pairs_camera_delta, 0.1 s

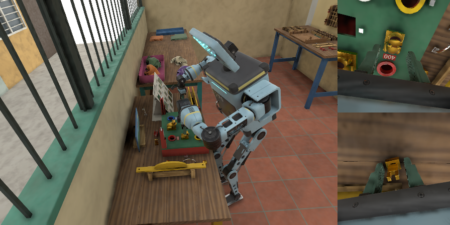R 129 -128 1959, 9 81 58, -27 -54 80, 38. L 108 119 1391, 8 81 58, 3 58 -82, 51. Base. Camera 1065, -8 -81 -58

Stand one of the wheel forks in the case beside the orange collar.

R: position x=+0 y=+4 z=+3 rotation rx=+0.0 ry=+0.0 rz=+0.1 | L: position x=-1 y=-5 z=-4 rotation rx=+0.1 ry=+0.1 rz=+0.0 | base forward=+0 left=+0 turn_left=+0.0
